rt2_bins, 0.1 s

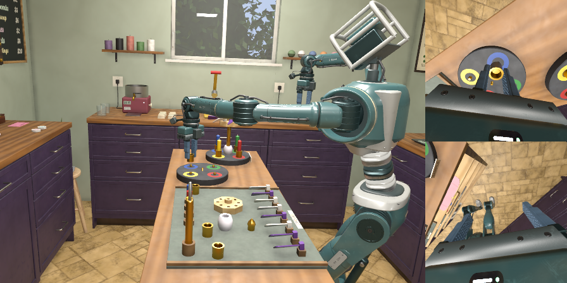R 383 -291 1139, 0 0 -100, 0 -100 0, 110. L 618 288 960, -1 0 -100, -8 -100 0, 28. Base. Camera -249 1377 1368, 56 -80 -24, -81 -58 4

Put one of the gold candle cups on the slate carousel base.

0 128 128 128 128 128 128 0 128 126 124 128 128 128 255 128 128 128
